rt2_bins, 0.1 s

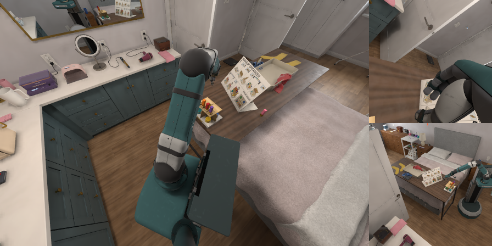R 34 -680 1091, -17 -17 -97, 17 -98 14, 30, tips 15 24 124, 21 69 126, 5 69 125. Base. Head -70 55. Camera -35 104 1648, 20 -54 -82, -94 -34 0

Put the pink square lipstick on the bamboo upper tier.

0 128 128 128 128 128 128 177 128 128 128 128 128 128 128 128 128 116 128 116 128 128
